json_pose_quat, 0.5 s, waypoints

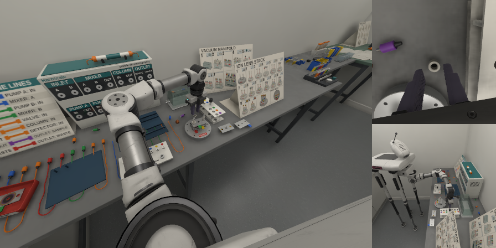R 771 -219 41, 0 0 -100, 40 -92 0, 28. Base. Camera 248 -21 505, 67 -18 -71, -26 -96 0
{"arm": {"position": [0.771, -0.219, 0.041], "rotation": [0.000, -0.979, -0.204, 0.001], "gripper": 0.028}, "base": [0.000, 0.000, 0.000]}

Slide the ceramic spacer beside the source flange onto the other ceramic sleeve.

{"arm": {"position": [0.770, -0.221, 0.013]}}
